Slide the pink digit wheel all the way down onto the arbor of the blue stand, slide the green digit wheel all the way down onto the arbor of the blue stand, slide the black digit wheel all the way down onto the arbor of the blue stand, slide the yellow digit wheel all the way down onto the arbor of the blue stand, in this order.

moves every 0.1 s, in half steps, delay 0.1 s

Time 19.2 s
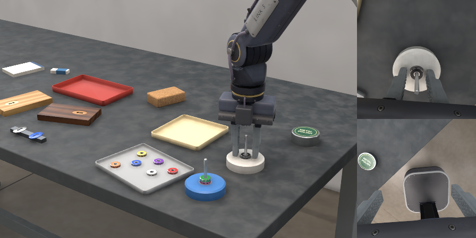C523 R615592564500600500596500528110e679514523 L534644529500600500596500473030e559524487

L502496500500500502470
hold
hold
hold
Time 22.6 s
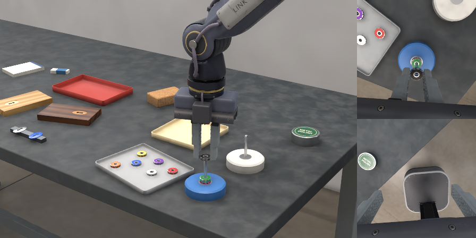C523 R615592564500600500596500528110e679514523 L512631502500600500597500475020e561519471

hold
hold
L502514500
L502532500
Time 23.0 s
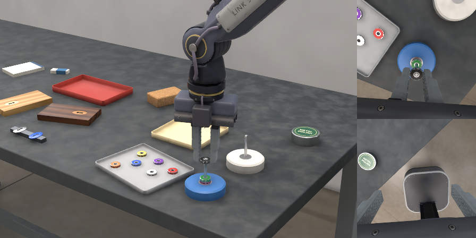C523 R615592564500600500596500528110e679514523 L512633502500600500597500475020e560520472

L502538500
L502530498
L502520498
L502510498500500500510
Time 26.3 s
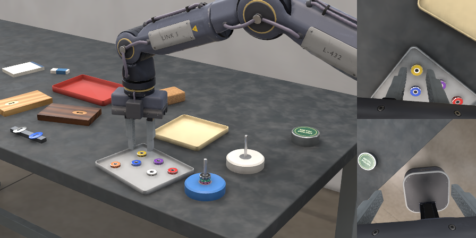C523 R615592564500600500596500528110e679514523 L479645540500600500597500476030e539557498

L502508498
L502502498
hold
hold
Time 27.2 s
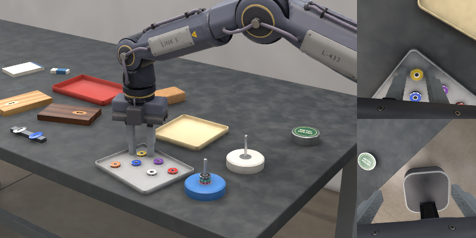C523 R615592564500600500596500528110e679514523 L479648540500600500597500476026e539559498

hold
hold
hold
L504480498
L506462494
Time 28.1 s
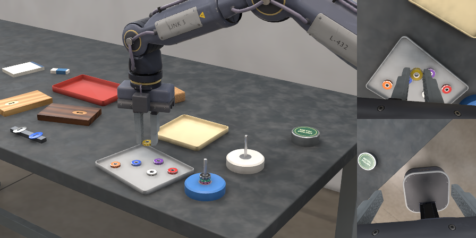C523 R615592564500600500596500528110e679514523 L484638534500600500597500476020e542549494

L566464430
L566464430
L564466432
L562468432
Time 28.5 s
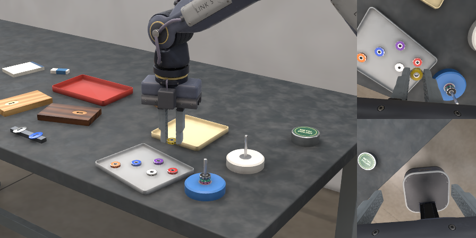C523 R615592564500600500596500528110e679514523 L496632521499600500597501476020e551531482

L560470434
L556472438
L543480453
L528488470
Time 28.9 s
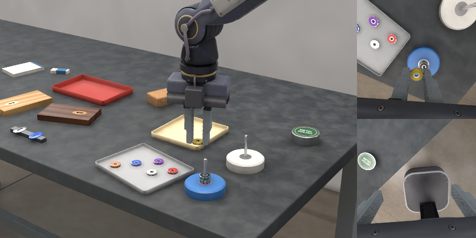C523 R615592564500600500596500528110e679514523 L510625506500600500597501476020e561519472

L515494485
hold
hold
hold
hold
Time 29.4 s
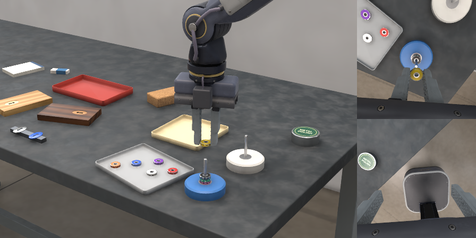C523 R615592564500600500596500528110e679514523 L512624503500600500597500476020e564517469

L502510498
L502520498
L502524498
L502524498
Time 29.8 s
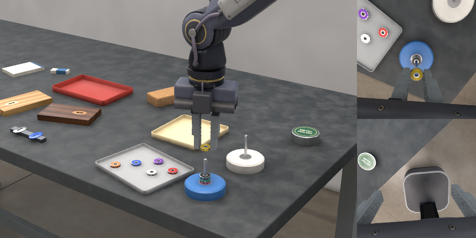C523 R615592564500600500596500528110e679514523 L512627503500600500597500476020e563518469

L502520498
L502514498
L502510498
L502510498
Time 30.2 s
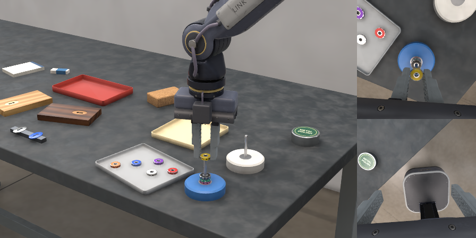C523 R615592564500600500596500528110e679514523 L512631503500600500597500476020e561520471

hold
hold
hold
L502512500
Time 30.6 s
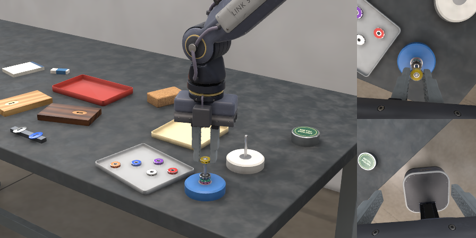C523 R615592564500600500596500528110e679514523 L512633503500600500597500476020e560520471

L502528500
L502532500
L502526498
L502516498
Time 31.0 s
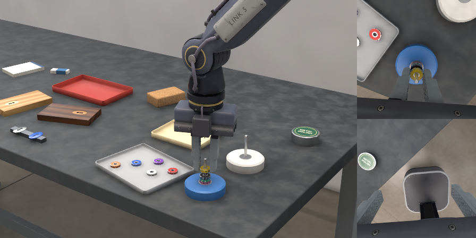C523 R615592564500600500596500528110e679514523 L512639503500600500597500476020e558522473

L502508498500500500510
hold
hold
hold
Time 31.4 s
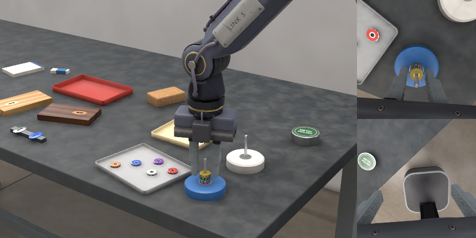C523 R615592564500600500596500528110e679514523 L512640503500600500597500476029e556523474

L502498500
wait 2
L502482500
L502462498
L504438498
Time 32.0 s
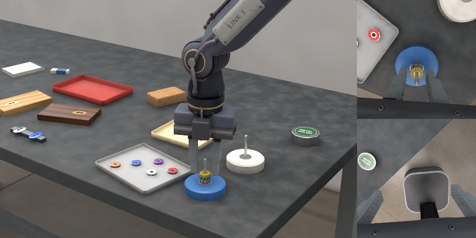C523 R615592564500600500596500528110e679514523 L512639503500600500597500476030e557523473

L504422500
L502416500
L502422500
L502436500
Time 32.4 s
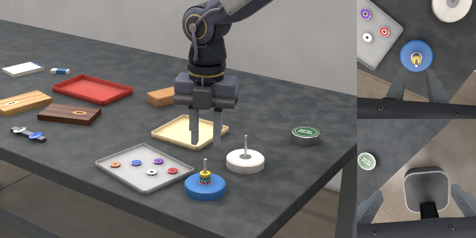C523 R615592564500600500596500528110e679514523 L512622503500600500597500476030e564517469

L502458500
L502480498
L502492498
hold
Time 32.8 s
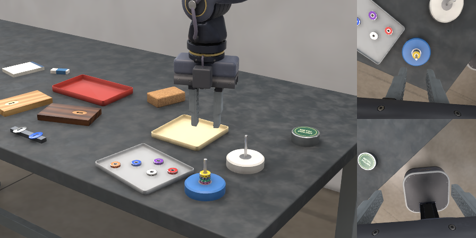C523 R615592564500600500596500528110e679514523 L512614503500600500597500476030e568515466

hold
hold
hold
hold
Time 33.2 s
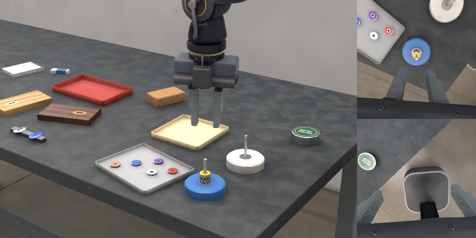C523 R615592564500600500596500528110e679514523 L512614503500600500597500476030e568514466

hold
hold
hold
hold
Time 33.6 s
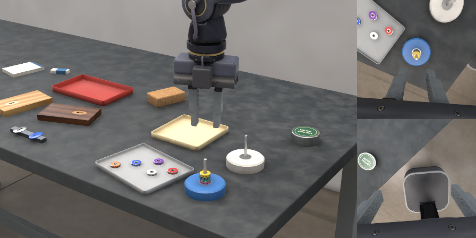C523 R615592564500600500596500528110e679514523 L512614503500600500597500476030e568514466

done
